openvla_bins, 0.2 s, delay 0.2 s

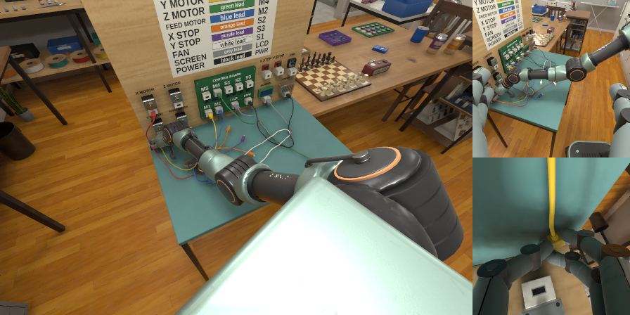R -327 -58 895, -55 12 83, -77 30 -56, 0, tips 0 -7 142, 12 18 148, -12 2 141. L -351 30 220, 70 -33 63, 68 57 -46, 126, tips 0 75 145, 12 -74 147, -12 -74 147. Base. Camera 686, 0 -62 -78

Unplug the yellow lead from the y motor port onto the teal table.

138 128 125 128 128 128 0 128 128 128 128 128 128 128 128 128 128 128 128 128 128 128 255 128 128 128 128 128 128 128 128 128 128 128 128
